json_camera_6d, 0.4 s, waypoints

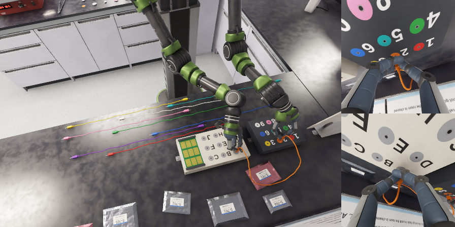R 299 161 861, 31 81 49, 64 -56 53, 0, tips 0 -4 143, 12 -4 143, -12 14 147. L 528 103 877, 15 86 49, 94 3 -34, 0, tips 0 9 145, 12 3 142, -12 -11 146. Base. Camera 920, -6 -51 -86
{"right": {"position": [0.299, 0.161, 0.861], "rotation": [-0.706, -0.150, 0.692, 0.636, -0.563, 0.528], "gripper": 0.000, "thumb": [0.000, -0.004, 0.143], "index": [0.012, -0.004, 0.143], "middle": [-0.012, 0.014, 0.147]}, "left": {"position": [0.528, 0.103, 0.877], "rotation": [0.303, -0.511, 0.805, 0.941, 0.029, -0.336], "gripper": 0.000, "thumb": [0.000, 0.009, 0.145], "index": [0.012, 0.003, 0.142], "middle": [-0.012, -0.011, 0.146]}, "base": [0.000, 0.000, 0.000]}

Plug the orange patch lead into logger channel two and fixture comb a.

{"right": {"position": [0.298, 0.170, 0.875], "rotation": [-0.689, -0.144, 0.711, 0.641, -0.579, 0.504], "gripper": 0.000, "thumb": [0.000, 0.021, 0.128], "index": [0.012, -0.021, 0.131], "middle": [-0.012, -0.018, 0.129]}, "left": {"position": [0.529, 0.114, 0.890], "rotation": [0.296, -0.501, 0.813, 0.946, 0.036, -0.322], "gripper": 0.000, "thumb": [0.000, -0.016, 0.130], "index": [0.012, 0.014, 0.134], "middle": [-0.012, 0.018, 0.130]}, "base": [0.000, 0.000, 0.000]}
